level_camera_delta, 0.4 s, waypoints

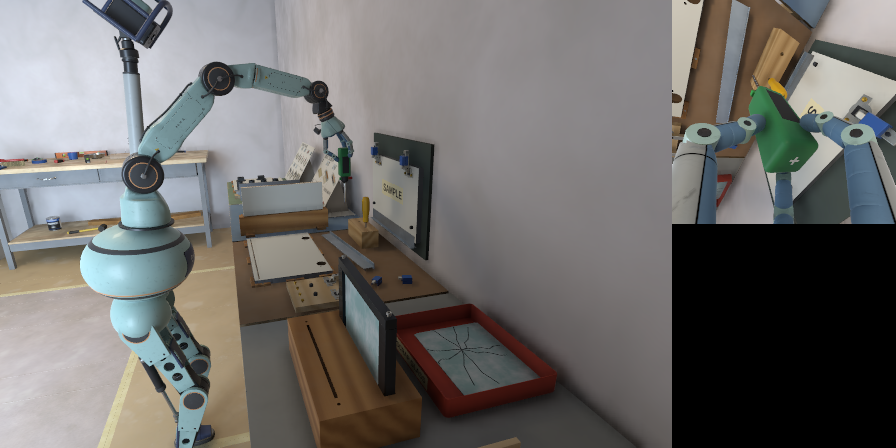R 27 208 1529, 39 91 10, 89 -41 22, 43, tips 0 -30 145, 25 13 146, -27 15 146. Base. Camera 1374, -1 30 95, 100 2 0

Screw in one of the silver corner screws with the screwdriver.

R463453345499517501485t500526488i465485478m535483479 B500500500
